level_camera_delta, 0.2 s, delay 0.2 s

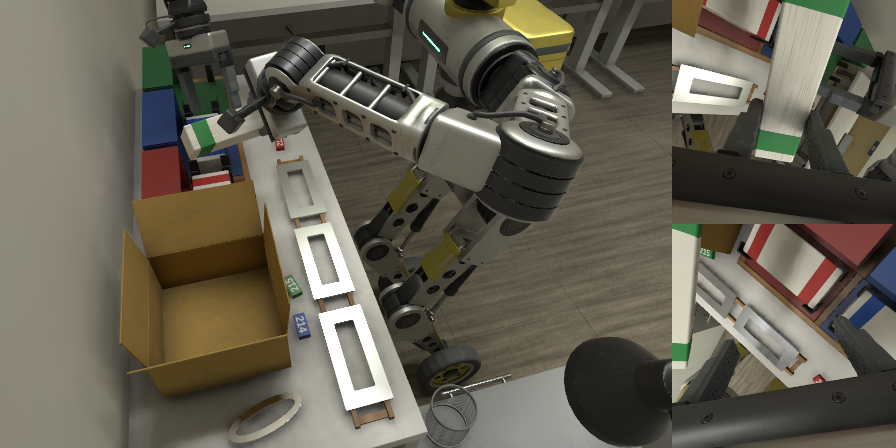R -227 504 769, 19 91 -38, -86 34 39, 94. L -121 447 649, -36 72 60, -37 -70 62, 41. Base. Camera 711, 0 74 68, 100 0 0

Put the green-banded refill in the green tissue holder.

R524451445489539458500 L502507504501499501498 B500500500
